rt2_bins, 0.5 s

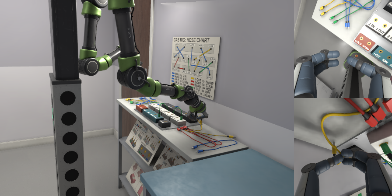R 601 -89 898, 40 47 -79, -77 64 0, 0, tips 0 -7 129, 12 4 131, -12 4 130. L 356 339 1062, 0 30 -95, 46 -85 -27, 16, tips 0 17 129, 12 -16 131, -12 -16 131. Base. Camera -215 -1118 1334, 41 88 -24, 91 -42 3

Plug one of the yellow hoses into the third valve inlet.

0 129 122 122 125 131 128 255 128 128 128 128 128 128 128 128 128 128 128 128 128 128 128 223 128 128 128 128 128 128 128 128 128 128 128 128
